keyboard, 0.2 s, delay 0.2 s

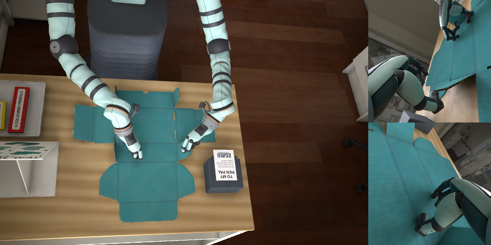R 50 1221 439, 0 100 -1, 56 -1 -83, 24, tips 14 15 90, 13 65 91, 5 37 62. L 248 1162 437, -9 89 -44, 72 37 59, 23, tips 14 -15 89, 13 -66 91, 5 -37 62. Base. Camera 1221, 18 89 42, 98 -19 0

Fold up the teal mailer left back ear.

R> z10 index 0 1 0 L> z4 thumb -1 1 0
